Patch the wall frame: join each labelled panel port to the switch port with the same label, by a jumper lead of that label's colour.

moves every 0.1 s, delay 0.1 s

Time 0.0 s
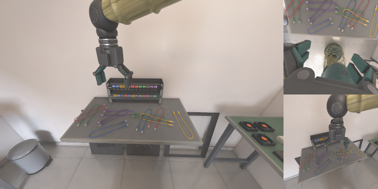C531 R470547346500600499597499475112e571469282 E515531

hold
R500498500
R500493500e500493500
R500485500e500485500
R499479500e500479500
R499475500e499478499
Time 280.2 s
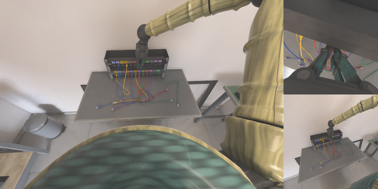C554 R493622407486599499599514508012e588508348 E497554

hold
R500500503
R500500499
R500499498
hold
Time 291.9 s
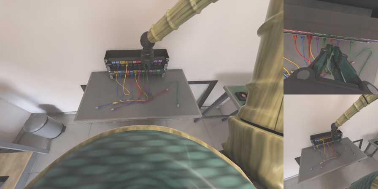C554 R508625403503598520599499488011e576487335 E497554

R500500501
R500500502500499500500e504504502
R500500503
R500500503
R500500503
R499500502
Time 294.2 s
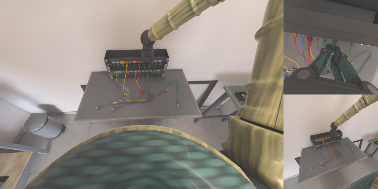C554 R508625405502599511600499497011e583494339 E497554

R502496503493493501500
R501498501
hold
hold
hold
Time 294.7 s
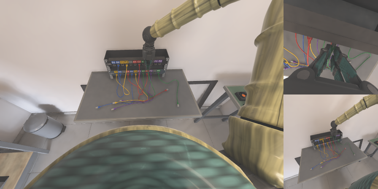C554 R509624406500600505600500503011e587498341 E497554

R500498503497498499500
R501497505494497499500
R500497507496498500500
R500499507
R500499507e501504502
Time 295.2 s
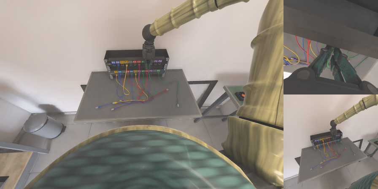C554 R509623407501600498600499506011e587501343 E497554

R499500508502500500500e501503502
R499500510
R500499510
hold
R500499506
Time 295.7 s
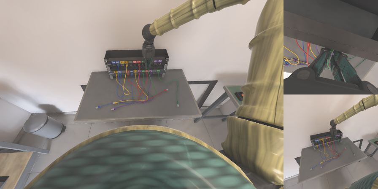C554 R509623409501600498600499507011e588503344 E497554

R500499502
R500499498
hold
R500499498
hold
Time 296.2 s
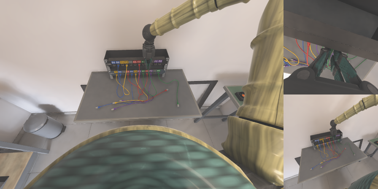C554 R509623408501600500600499506011e588501343 E497554

hold
R500499499
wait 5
R500500499
hold
R500500499500500500510
R500499499500500500508
hold
hold
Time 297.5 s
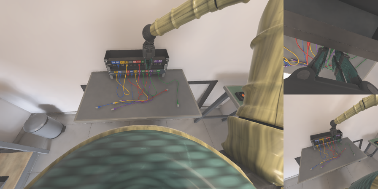C554 R509623408501600500600499506019e588501343 E497554

R499498499
R500487495
R498478487500499500507
R492479470500493500500e507483485
R483488454500485500500e505486487
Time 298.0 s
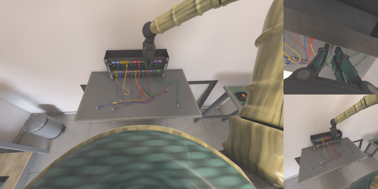C554 R509617404501600500600499508023e589496338 E497554

R469497450500473500500e497492495
R456502451500463500500e488500504
R451505452500459500500e482504509
R450506451499458500500e478506511
R451506450499458500500e475508513
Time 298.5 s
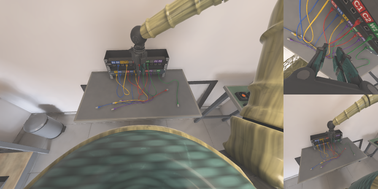C554 R490617377501600501578499562026e583494339 E497554

R451506451500458500500e473509514
R451505452500458500500e470510514
R451507451499458500500e465512515
R453513453499459500500e461515516
R458524457499462501500e458521517
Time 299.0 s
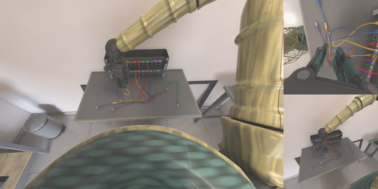C554 R464620351501600501511499599026e564500347 E497554

R468542469499469501500e460529520
R480555481499478501500e464534520
R491557492499487500500e473533518
R498549498500493501500e481529514
R501537500500496501500e488521510
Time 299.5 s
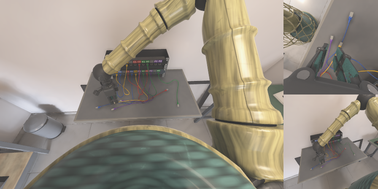C554 R452642338501600500468501595026e548512354 E497554

R501526500e491515506
R500517500501499500500e494510504
R500511500501499500500e495506502
R500507500500499500500
R500505500
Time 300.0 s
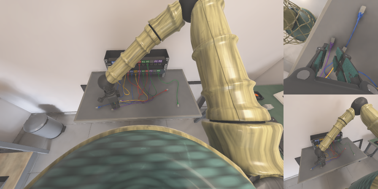C554 R452656338500600500464500593026e543521358 E497554

R500503500
R500502500
R500501500
hold
hold
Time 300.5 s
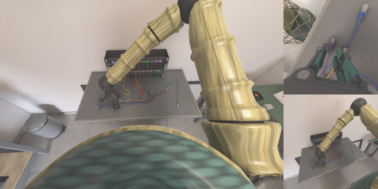C554 R452657338500600500463500593026e543521358 E497554

R500508499500498500493
R500516499500497500500
R500518499500496500500e494512504
R501516500e496511504
R501509499500498500500e497507502
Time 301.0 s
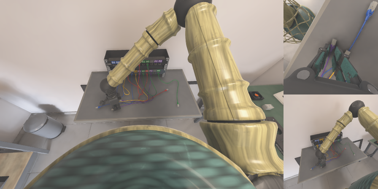C554 R452663338500600500459500591019e541524359 E497554

R500503499e499502501
Re499501500
R499501500500500500481
hold
hold
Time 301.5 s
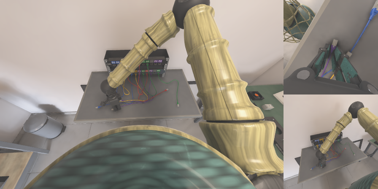C554 R452664338500600500458501591013e540526360 E497554

hold
hold
hold
R501489500500503501500
R504476501500508501500e514484495
R515464502500515501500e528475492
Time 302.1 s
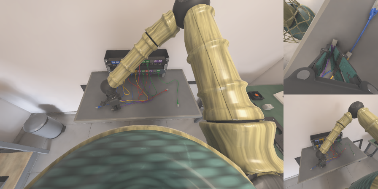C554 R453663338500600500460500592011e541525359 E497554

R527458504499521502500e542469488
R539458507499526503500e555466484
R548460509499530503500e562466479
R552462510499531503500e564467474
R553463512499532503500e564470470
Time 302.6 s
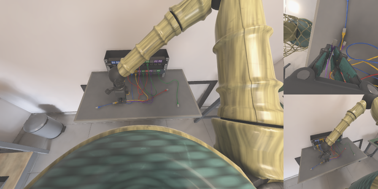C554 R471640342494600500505500600011e572505349 E497554

R553466517500533502500e562475468
R553469523500534502500
R552474530501534502500
R551479536501534502500e546487468
R548485541502534502500e539493474
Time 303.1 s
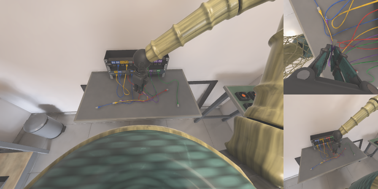C554 R496625352490599505557501582011e597495335 E497554

R546490546502534502500e529496479
R544494550503533501500e520496484
R543496552503532500500e513497489
R542496551503531500500e507497493
R539498550503530500500e501497496
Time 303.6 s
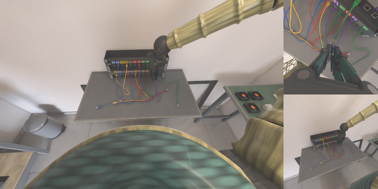C554 R521619377492599514594502534011e614494324 E497554

R528505544503526500500e491499505
R516512537503520499500e484501512
R506514529502513499500
R500512520501508499500
R499507513501505500500
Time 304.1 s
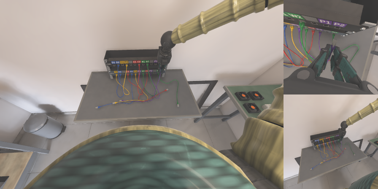C554 R533623399500598520600502492011e609495328 E497554

R500502510501502500500
R500501507
R499501505
R499500503
R499499502
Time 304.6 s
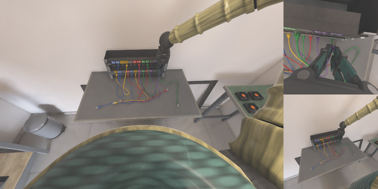C554 R533625404500598520599502489011e607496330 E497554

hold
R500500500
hold
hold
hold
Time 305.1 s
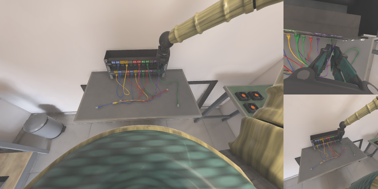C554 R533625404500598520599502489011e607496330 E497554

R500500500
R500501501
R500501502500501501500
R500500503
R500499503
R499499503
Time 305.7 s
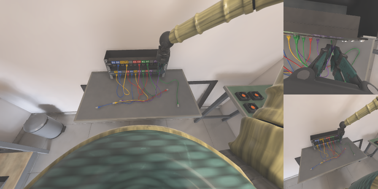C554 R533625405499598520599503488011e607496331 E497554

R499500503
R499500503
R500500499
hold
hold
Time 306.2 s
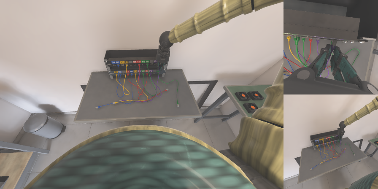C554 R533625406500598520599503488011e607496331 E497554

R499499500
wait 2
R499500500
R497500500499499500500
R497501500
R498502500
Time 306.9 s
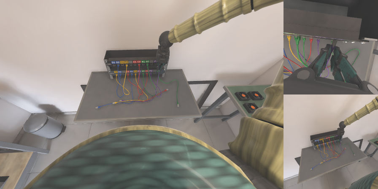C554 R532625406500598520599503489011e606497332 E497554

R498501500
hold
R500499501497496500500
R501497502493492500500
R503495503490490501500
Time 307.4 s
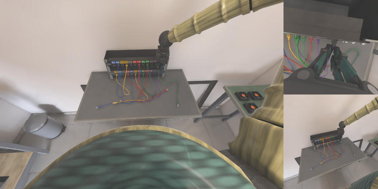C554 R532625406499599517600502492011e607497332 E497554

R503494503490489501500
R502496502494493501500
hold
R499498500
hold
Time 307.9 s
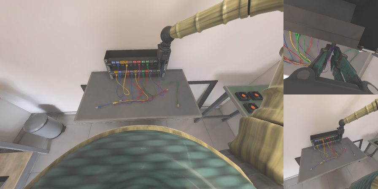C554 R534624407497600505600503503011e612504334 E497554

hold
R500497503497498500500
R501496505494497499500
R500497507496498499500
R500498507e501505503
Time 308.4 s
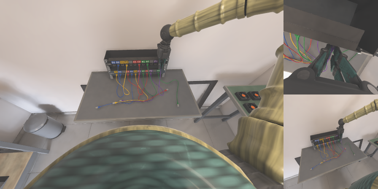C554 R534623408498600498600502505011e611506336 E497554

R500499507e502504501
R500499508503500501500
R499499509
R499499509
hold
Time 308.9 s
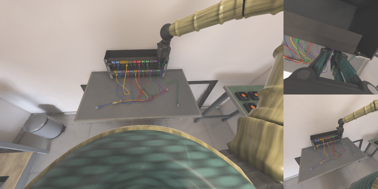C554 R534623410497600498600503506011e611508337 E497554

hold
R500499502502500500500
R500499498
hold
R499498498
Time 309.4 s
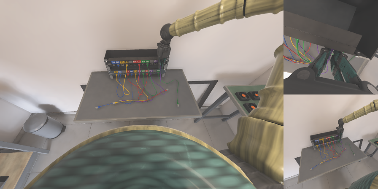C554 R534623409498600500600502506011e612507336 E497554

R499498498
hold
R499499499
hold
hold
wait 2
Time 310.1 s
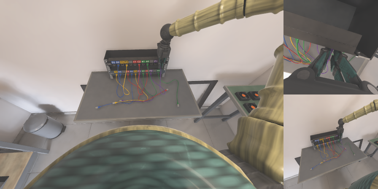C554 R534623410498600500600502506011e611507336 E497554

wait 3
R499499499500500500510
R499499499500500500508
hold
R500500500
hold
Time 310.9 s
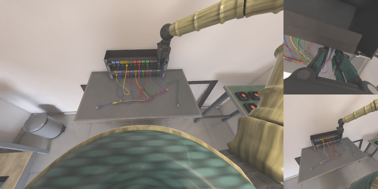C554 R534623410497600500600503506019e612507336 E497554

R500493497
R500481493500500500507
R496477480500497500500
R489482464498493500500e507487486
R474492457496485499500e498493496
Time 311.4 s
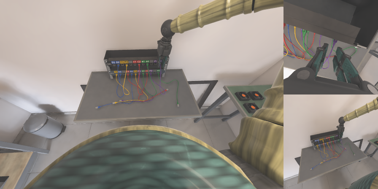C554 R532615401497600499599503510026e614501331 E497554

R457500459495475498500e482499510
R446505463493469497500e469502520
R443505463493468496500e462503523
R444505462494468496500e458502522
R445505462494468496500e452502522
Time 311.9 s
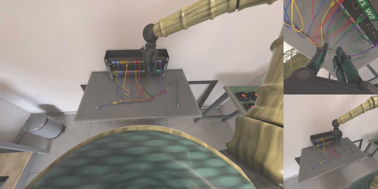C554 R506617380507599490580501559026e598501339 E497554

R445505463494469495500e447502521
R444505463495469494500e443502518
R444505463496469494500e440502515
R445504463497468494500e437501511
R446505463498468494500e434502508
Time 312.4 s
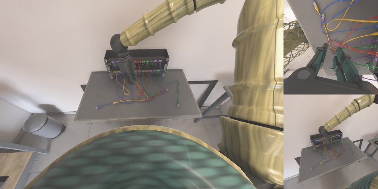C554 R480619361523597490539501592026e573502347 E497554

R446505464499469493500e432503504
R449513467500470493500e432507502
R454527470500472494500e433514502
R467543478500478496500e443523504
R483555489501486498500e458530508
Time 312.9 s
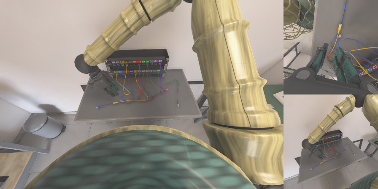C554 R452631343537593507482500598026e530508349 E497554

R496557499501492499500e472532510
R500548506500496500500e482528510
R500534511500498500500e490522508
R500521514e496515506
R500512512e500509504
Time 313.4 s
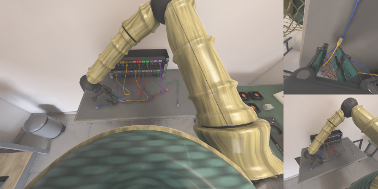C554 R451653345538592510473501596026e520521353 E497554

R501507510e500505502
R500504507e501504502
R499502505
R499502504
hold
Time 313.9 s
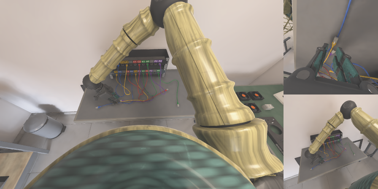C554 R450655349538592510473500596026e520523354 E497554

R500501501
hold
hold
hold
hold
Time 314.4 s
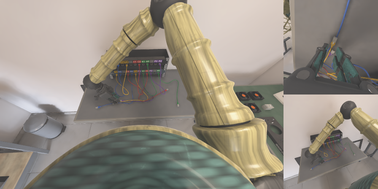C554 R450656349538592510473500596026e520524354 E497554

hold
hold
hold
hold
R501505500500500500493
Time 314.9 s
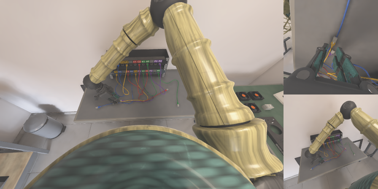C554 R450656349538592510473500596026e520524354 E497554

R501510499500501500500
R501512499
R501511500500502500500
hold
hold
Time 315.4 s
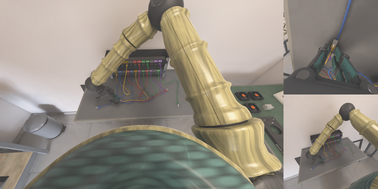C554 R451661349538592509475500597019e518527355 E497554

R500500500501500500480
hold
hold
hold
hold
hold
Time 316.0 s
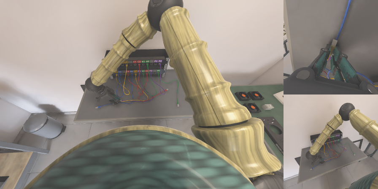C554 R451661349538592510475499597011e518526355 E497554

R501493494500496500500e505496500
R503488487500491500500
R506491477500486500500
R507498472500483500500
R505508478500486500500e493498497
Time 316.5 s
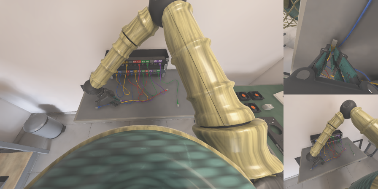C554 R453658341535592517457499590011e518521353 E497554

R503513488499492499515e494507501
R501511496
hold
hold
R500499499500500501500
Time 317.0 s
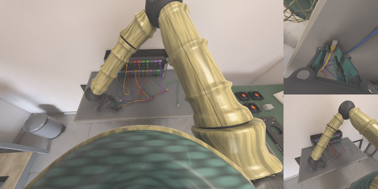C554 R454662338534592519451500587027e516523353 E497554

R501497501497500506500
R502495502494500511500
R504493503492500515500e551503514
R504492502492500516500e556507514
R502493502493500514500
